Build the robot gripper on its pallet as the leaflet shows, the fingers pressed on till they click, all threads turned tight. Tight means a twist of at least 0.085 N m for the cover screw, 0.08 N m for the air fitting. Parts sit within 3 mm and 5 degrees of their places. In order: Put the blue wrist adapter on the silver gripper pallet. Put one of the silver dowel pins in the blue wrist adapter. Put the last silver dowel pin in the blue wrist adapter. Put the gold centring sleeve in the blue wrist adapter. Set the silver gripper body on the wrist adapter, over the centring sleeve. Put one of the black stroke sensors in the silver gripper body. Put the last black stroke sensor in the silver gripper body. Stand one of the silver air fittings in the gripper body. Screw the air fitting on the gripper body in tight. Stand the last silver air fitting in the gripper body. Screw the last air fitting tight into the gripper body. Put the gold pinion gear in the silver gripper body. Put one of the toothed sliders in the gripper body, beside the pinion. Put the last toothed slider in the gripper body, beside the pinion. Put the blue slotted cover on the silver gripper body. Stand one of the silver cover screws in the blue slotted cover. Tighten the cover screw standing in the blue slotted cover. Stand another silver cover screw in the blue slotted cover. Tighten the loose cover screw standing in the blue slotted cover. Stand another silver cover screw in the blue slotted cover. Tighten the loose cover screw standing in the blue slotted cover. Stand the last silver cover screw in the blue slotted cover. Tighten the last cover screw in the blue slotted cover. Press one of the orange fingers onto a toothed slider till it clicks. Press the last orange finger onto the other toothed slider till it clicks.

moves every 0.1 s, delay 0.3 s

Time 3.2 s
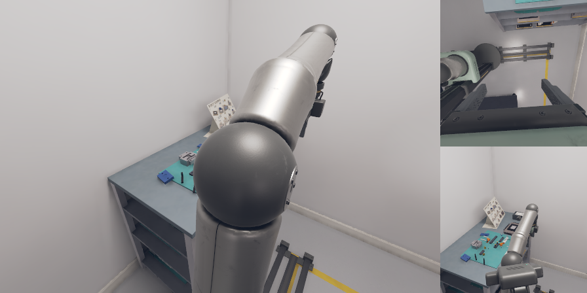C529 R548560360500600500556500583110e504528287 E444529

hold
R500499500
hold
hold
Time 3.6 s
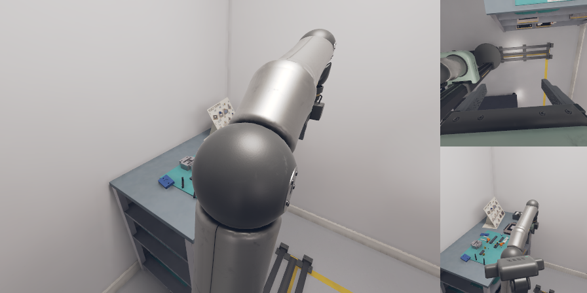C528 R548562360500600500556500583110e504529286 E444529

hold
B500498500
B500494500
B500488500
B500481500
